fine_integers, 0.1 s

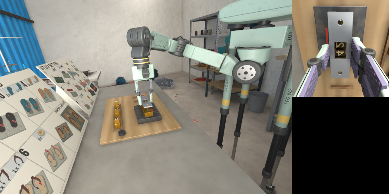R 675 -199 88, 0 0 -100, 92 -39 0, 35. Base. Camera 973 283 324, -49 -79 -37, -82 56 -9
67530,-19865,8800,26210,17302,51,3517,0,0,0

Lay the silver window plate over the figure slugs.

67454,-19984,8500,26209,17305,50,2938,-21,0,0
